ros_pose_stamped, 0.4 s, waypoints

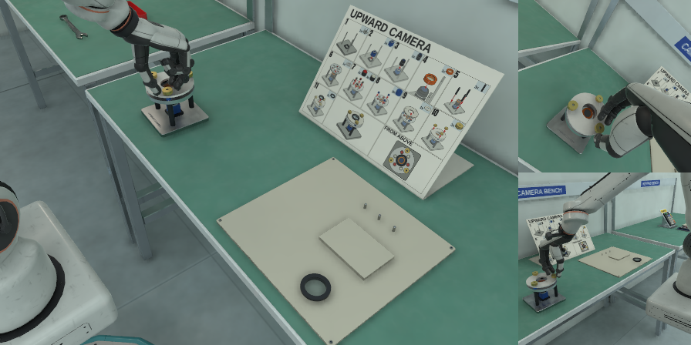R 555 308 130, 0 -2 -100, 100 0 0, 29, tips 21 41 176, 34 91 178, 9 91 178, -14 57 94, -31 55 84. Camera 101 -565 720, 48 56 -68, 76 -65 0
pose: {position: {x: 0.5555, y: 0.3085, z: 0.1299}, orientation: {x: 0.707, y: 0.708, z: -0.009, w: 0.007}}
gripper: {position: 0.0292}
thumb: {thumb_x: 0.0212, thumb_y: 0.0408, thumb_z: 0.1761}
index: {index_x: 0.0337, index_y: 0.0914, index_z: 0.1779}
middle: {middle_x: 0.0090, middle_y: 0.0913, middle_z: 0.1778}
ring: {ring_x: -0.0139, ring_y: 0.0574, ring_z: 0.0935}
little: {little_x: -0.0306, little_y: 0.0555, little_z: 0.0844}

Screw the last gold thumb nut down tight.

pose: {position: {x: 0.5556, y: 0.3075, z: 0.1293}, orientation: {x: 0.505, y: 0.863, z: -0.002, w: 0.004}}
gripper: {position: 0.0289}
thumb: {thumb_x: 0.0213, thumb_y: 0.0407, thumb_z: 0.1761}
index: {index_x: 0.0336, index_y: 0.0908, index_z: 0.1779}
ring: {ring_x: -0.0139, ring_y: 0.0574, ring_z: 0.0939}
little: {little_x: -0.0304, little_y: 0.0558, little_z: 0.0839}
